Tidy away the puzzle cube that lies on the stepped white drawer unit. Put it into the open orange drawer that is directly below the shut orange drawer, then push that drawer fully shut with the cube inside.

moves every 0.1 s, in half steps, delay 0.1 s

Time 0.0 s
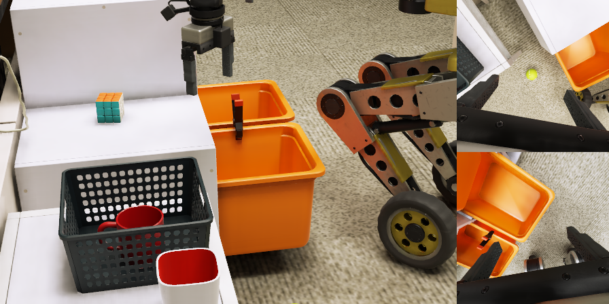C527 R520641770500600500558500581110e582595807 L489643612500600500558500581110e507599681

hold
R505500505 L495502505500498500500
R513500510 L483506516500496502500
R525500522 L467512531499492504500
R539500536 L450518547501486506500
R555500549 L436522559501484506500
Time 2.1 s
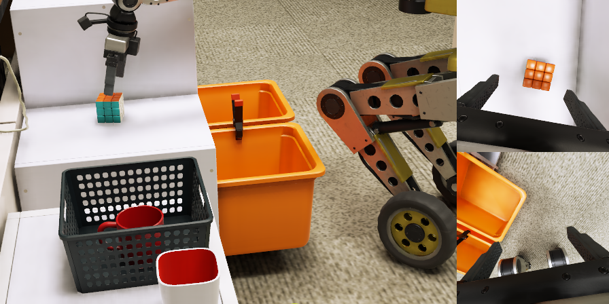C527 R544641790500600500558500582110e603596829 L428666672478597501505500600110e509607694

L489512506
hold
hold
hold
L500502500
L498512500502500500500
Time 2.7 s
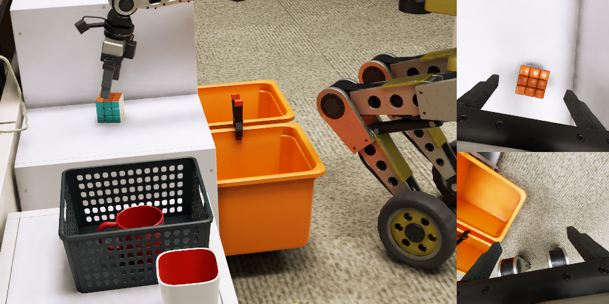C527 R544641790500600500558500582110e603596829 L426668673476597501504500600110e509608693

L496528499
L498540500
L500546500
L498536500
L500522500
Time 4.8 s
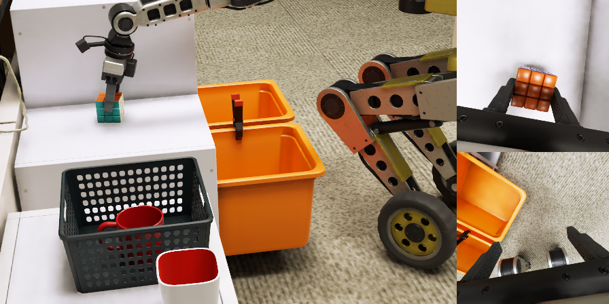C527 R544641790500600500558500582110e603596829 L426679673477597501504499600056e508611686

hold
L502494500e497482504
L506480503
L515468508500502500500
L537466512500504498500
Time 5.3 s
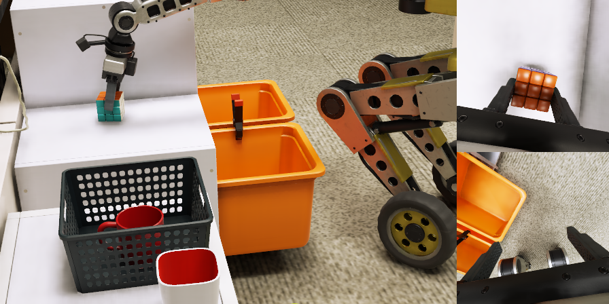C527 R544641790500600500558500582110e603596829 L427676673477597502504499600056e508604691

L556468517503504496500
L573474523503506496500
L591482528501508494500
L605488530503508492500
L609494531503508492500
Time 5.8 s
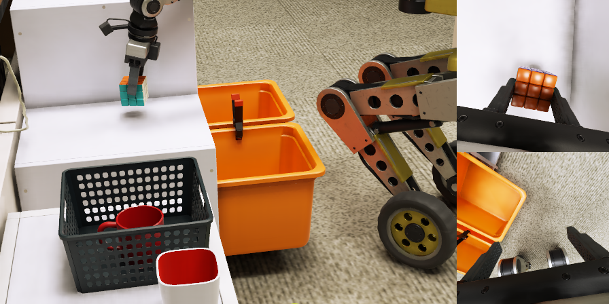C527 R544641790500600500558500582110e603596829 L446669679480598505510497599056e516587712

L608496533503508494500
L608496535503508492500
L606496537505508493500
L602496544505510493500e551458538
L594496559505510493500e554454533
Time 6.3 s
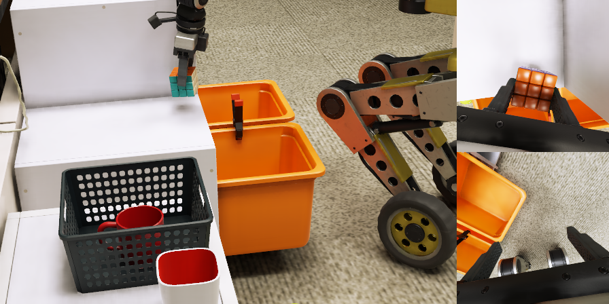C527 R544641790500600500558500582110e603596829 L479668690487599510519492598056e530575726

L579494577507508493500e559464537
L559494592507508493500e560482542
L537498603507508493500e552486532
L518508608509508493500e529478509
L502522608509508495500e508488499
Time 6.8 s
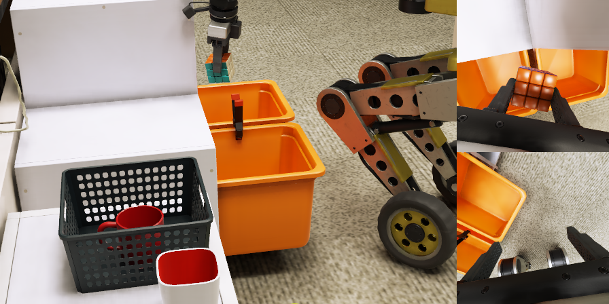C527 R544641790500600500558500582110e603596829 L493668715494598517526485595056e544568734

L491538600507508497500e499516508
L486558589505508497500e488544514
L486578575504508499500
L489590559504508501500
L491596545501508504500
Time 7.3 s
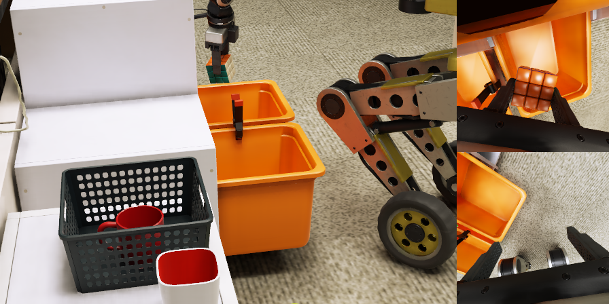C527 R544641790500600500558500582110e603596829 L491683736498598521532481593056e541580737

L496600536499506506500e494584515
L502588525497506506500e500580514
L504562515e499552506
L501536506499502504500e500528502
hold
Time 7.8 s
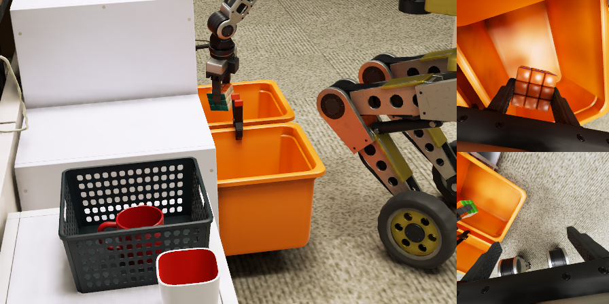C527 R544641790500600500558500582110e603596829 L491706744495598520538483591056e539596739

hold
hold
L500500500
L500508502
L501522504500502502500
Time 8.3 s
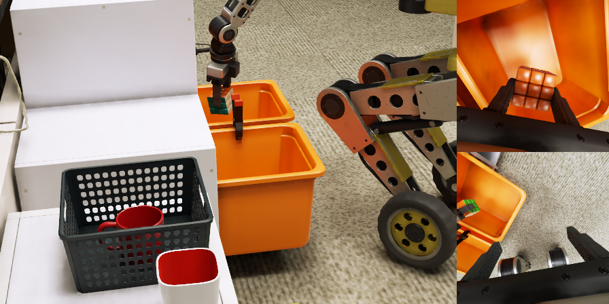C527 R544641790500600500558500582110e603596829 L491707744495598520538483591056e539597739

L503544507499504504500
L509572509497504506500
L512594512497504508500
L514602512498504510500
L515604510498504512500
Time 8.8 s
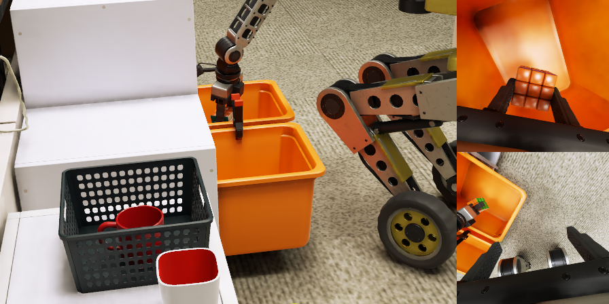C527 R544641790500600500558500582110e603596829 L493727747490598518542488590056e539614738

L517602507498506514500e519592483
L517596507498506512500e524592477
L515586506498504510500e527588472
L512572504499504508500e525578467
L508558503499502506500
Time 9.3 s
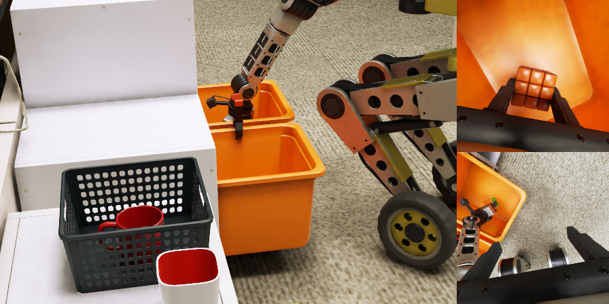C527 R544641790500600500558500582110e603596829 L498752748481597517547494588056e545638730

L502542500
L502528500
L500516500
hold
hold
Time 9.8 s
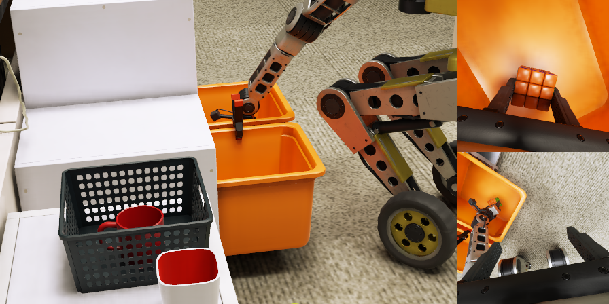C527 R544641790500600500558500582110e603596829 L498759748480597517547495588056e547647724

L500502500500500500523
hold
hold
hold
hold
hold
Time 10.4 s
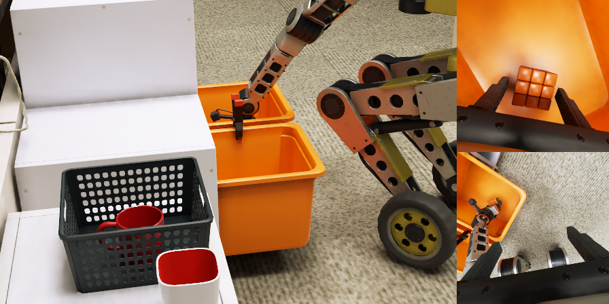C527 R544641790500600500558500582110e603596829 L498760748480597517547495588079e547647724

R500498500 L500496502
R500488500e500488500 L500488502e498488500
R500474500e500474500 L500474500e498476498
R500462500e500462500 L500462498e500462498
R500454500e500456500 L502454498e499450508
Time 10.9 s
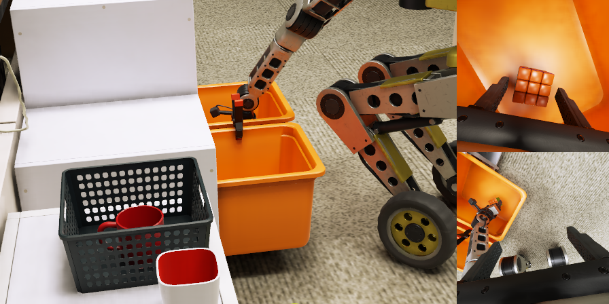C527 R544635790500600500558500582110e603591829 L498753749480597517547495588079e547641724

R500448500e500452500 L500446500e498442516
R500452500e500456500 L500452500e499450508
R500460500e500460500 L500460500e500460500
R500462500e500462500 L502462498e500462500
R500460500e500460500 L500460500e500462498
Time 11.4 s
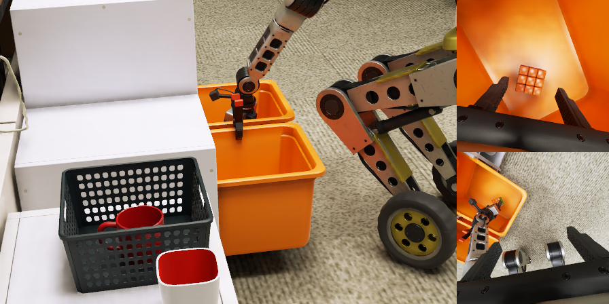C527 R544623790500600500558500582110e603579829 L498742748480597517547495588079e546628726

R500458500e500458500 L500458502e500460498
R500460500e500458500 L500460498e500458500
R500462500e500460500 L500460500e500460500
R500460500e500460500 L500460500e500460500
R500460500e500460500 L500462500e500462498
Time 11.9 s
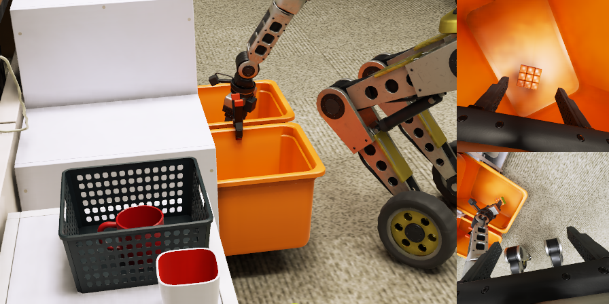C527 R544612790500600500558500582110e603568829 L498730748480597517547495588079e546617726

R500468500e500464500 L500468500e502472490
R500484500e502476500 L500482500e502486484
hold
hold
hold
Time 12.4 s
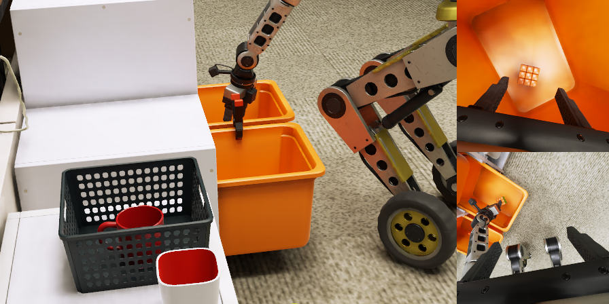C527 R544608790500600500558500582110e603563829 L498726748480597517547495588079e547613723

hold
R500498500
L502494500
L506480503501500496500
L519468507502498488500
L539464512505496479500
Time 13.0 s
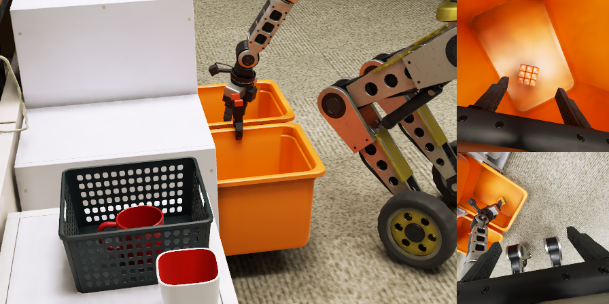C527 R544608790500600500558500582110e603563829 L499723749482597517547493588079e546608728

L554464514507496471500
L560464517505496466500
L562464518506494464500
L562466518504494462500
L560466517504494464500
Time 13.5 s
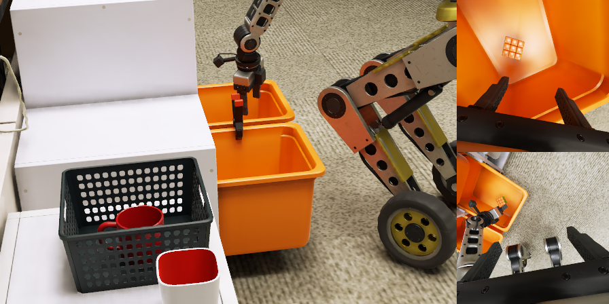C527 R544608790500600500558500582110e603563829 L515713753510597522538476589079e545597735

L560466517504494464500
L562468518504494462500
L562468518504494464500
L564468516504496464500
L568472519504496462500
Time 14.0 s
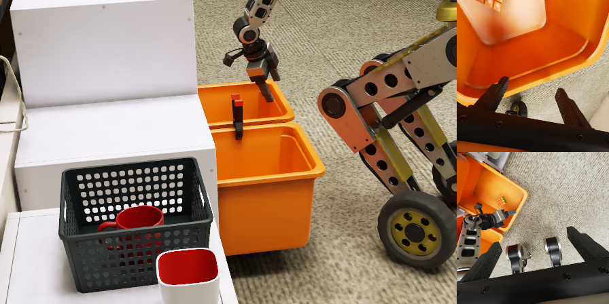C527 R544608790500600500558500582110e603563829 L534703759543586527521461590079e545593737

L568490519505496466500
L568518517510496473500
L554538514511496483500
L533548507507498497500e516552478
L510540502501500506500
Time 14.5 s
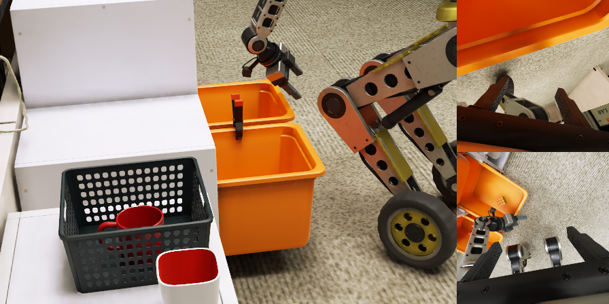C527 R544608790500600500558500582110e603563829 L548707762559574534509453588079e547603732

L492520499498500510500
L475506494500500516500
L459504492500502524500
L443506489499502530500
L427506487501502533500
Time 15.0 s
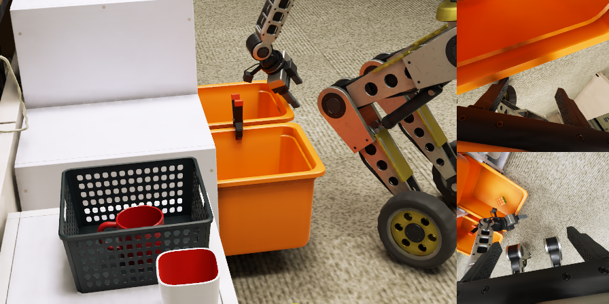C527 R544608790500600500558500582110e603562829 L543712761547582533517455588079e547601734

L419506485503504535500
L417506485500504536500
L419506485500504536500
L419506485500504536500e496500497
L418508483500504536500e497506493
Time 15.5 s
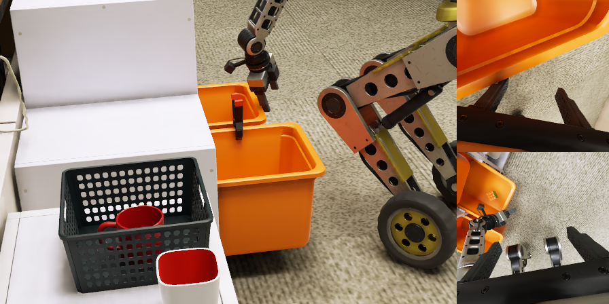C527 R544608790500600500558500582110e603562829 L521714757519592534534462586079e545600733

L420508484500504536500
L420508484498504536500
L420508484499504534500
L417508485499502534500e497528479
L417510485496502536500e502534476
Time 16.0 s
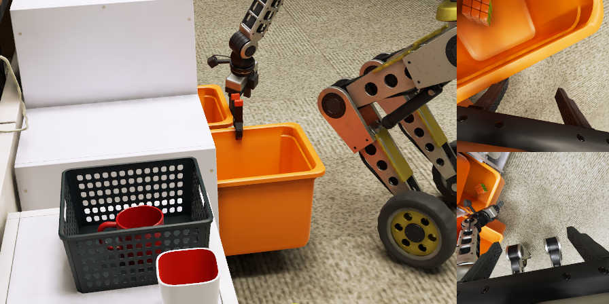C527 R544608790500600500558500582110e603562829 L499716753488593534547475585079e543604729

L427508487497504532500
L437506488498504526500
L449504492499502522500
L466502495498500516500
L480500497499500508500
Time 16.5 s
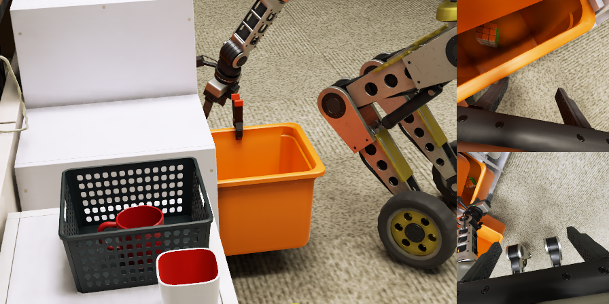C527 R544608790500600500558500582110e603563829 L482718750466588533554490584079e542611721

L484500498
L486498498500500502500
L490498498e503508494
L490498498
L492500499
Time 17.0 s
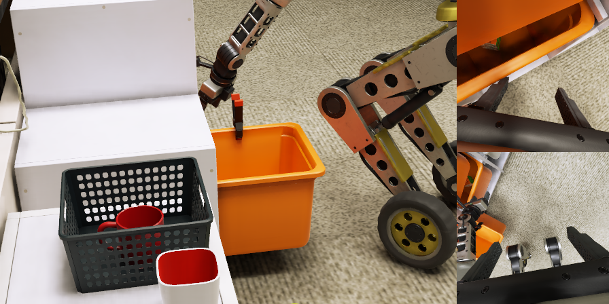C527 R544608790500600500558500582110e603562829 L478718750464588533554491584079e541613718

L492500499
L490500498
L490500498
hold
hold
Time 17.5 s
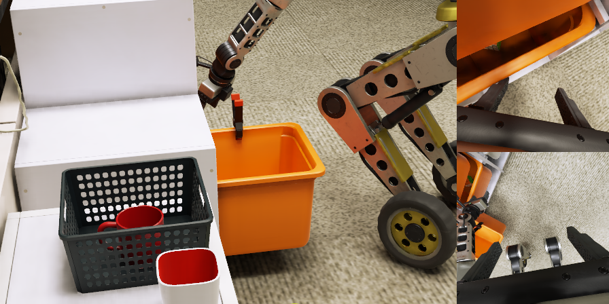C527 R544608790500600500558500582110e603562829 L478718749464588532553491584078e541614718

R500500500
hold
Le487498490
hold
L500498500500504498500
L512494502501504496500
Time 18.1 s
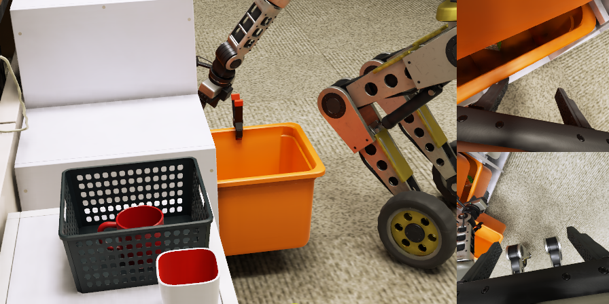C527 R544608790500600500558500582110e603563829 L478718750465588532553491584079e540613718

L538490506500504490500
L565486512498504484500e514456555
L577486512497504479500
L577486512497504479500
L563490510497504483500
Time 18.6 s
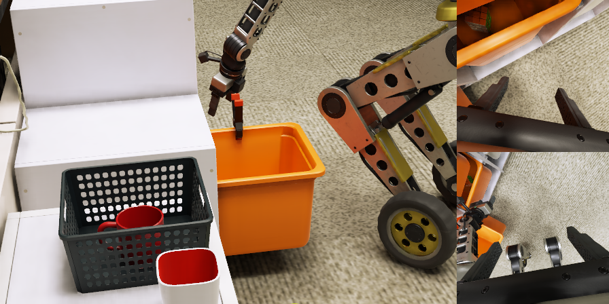C527 R544608790500600500558500582110e603562829 L493714752478592531554485583079e544603730

L542494506498502488500
L522498501e510496512
Le509502505
hold
hold
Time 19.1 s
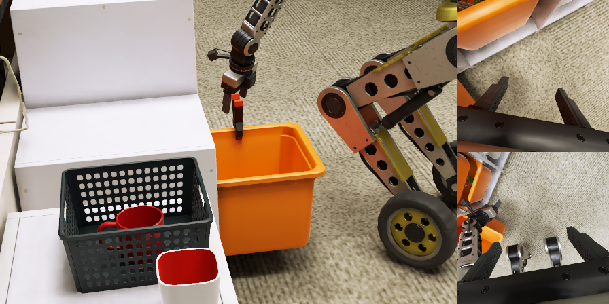C527 R544608790500600500558500582110e603562829 L499713753484594531554482582079e546601733

L500500500
hold
hold
hold
hold
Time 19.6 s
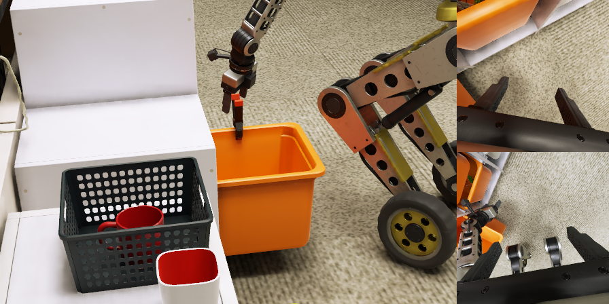C527 R544608790500600500558500582110e603562829 L499713753484594531554483582079e546601733

hold
hold
hold
hold
hold
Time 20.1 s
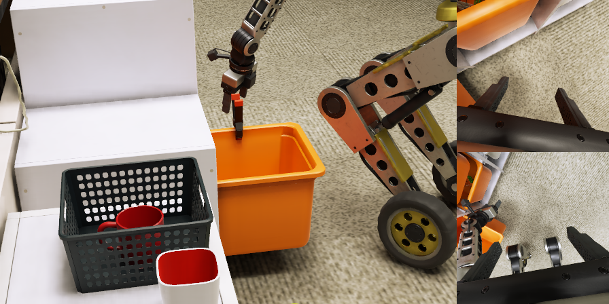C527 R544608790500600500558500582110e603562829 L499713753484594531554483582079e546601733

done
